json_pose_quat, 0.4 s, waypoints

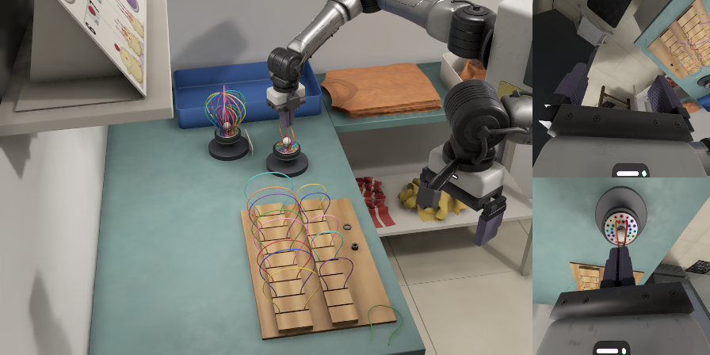R 313 -601 978, 0 0 -100, -99 11 0, 1. L 620 213 1328, 0 0 -100, 0 -100 0, 94. Base. Camera 1278 666 1976, -46 -65 -60, -80 59 -3
{"right": {"position": [0.313, -0.601, 0.978], "rotation": [0.000, -0.668, 0.744, 0.000], "gripper": 0.001}, "left": {"position": [0.620, 0.213, 1.328], "rotation": [0.000, -1.000, 0.000, 0.000], "gripper": 0.094}, "base": [0.000, 0.000, 0.000]}

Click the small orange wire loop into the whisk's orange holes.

{"right": {"position": [0.314, -0.601, 0.979], "gripper": 0.013}, "left": {"position": [0.620, 0.213, 1.327]}}
